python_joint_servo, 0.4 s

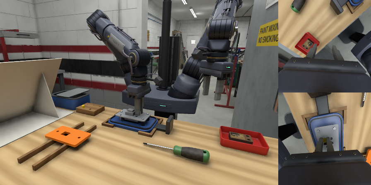R joints -10 50 33 99 -49 61 -16, 418 22 935, 0 0 -100, 100 -9 0, 12. L joints -1 6 -7 113 -22 61 -45, 367 291 1032, 0 0 -100, -76 -65 0, 52. Torso joints 540. Base. Camera 982 274 1198, -88 -39 -28, -41 91 1
right.servo_j([-0.168, 0.876, 0.581, 1.723, -0.854, 1.063, -0.276])
right.gripper.move(0.012)
left.servo_j([-0.019, 0.097, -0.117, 1.979, -0.385, 1.060, -0.778])
left.gripper.move(0.052)
torso.move(0.540)
base.move(0.000, 0.000, 0.000)

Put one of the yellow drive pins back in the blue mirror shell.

right.servo_j([-0.169, 0.878, 0.580, 1.722, -0.855, 1.061, -0.275])
right.gripper.move(0.024)
